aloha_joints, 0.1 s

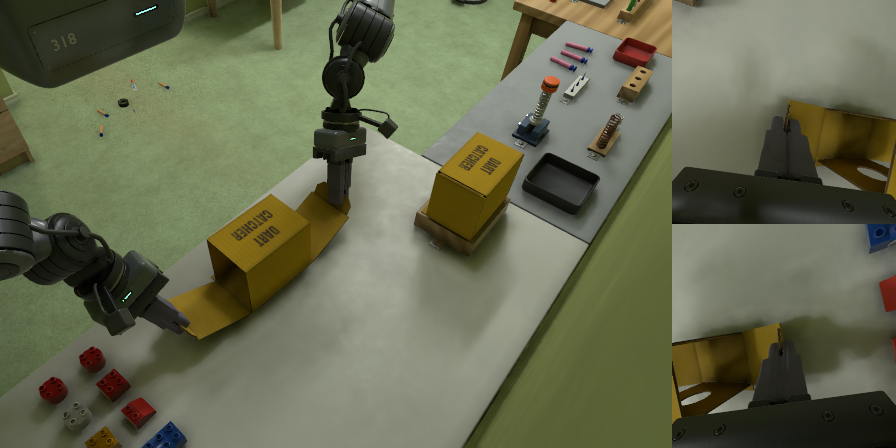R joints 89 63 -116 130 -38 -23 -33, 404 -171 66, 34 38 -86, 1 -92 -40, 2. L joints 62 68 -84 131 -48 -25 -37, 398 184 66, 35 -37 -86, 2 -91 40, 5. Torso joints 547. Base. Camera 821 -314 742, -43 50 -76, 73 68 4
[1.075, 1.187, -1.467, 2.290, -0.835, -0.441, -0.648, 0.05, 1.556, 1.096, -2.020, 2.277, -0.655, -0.400, -0.578, 0.02, 0.547, 0.000, 0.000, 0.000]

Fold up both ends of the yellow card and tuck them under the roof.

[1.139, 1.053, -1.488, 2.284, -1.066, -0.562, -0.486, 0.08, 1.600, 0.952, -2.029, 2.273, -0.830, -0.493, -0.419, 0.07, 0.546, 0.000, 0.000, 0.000]
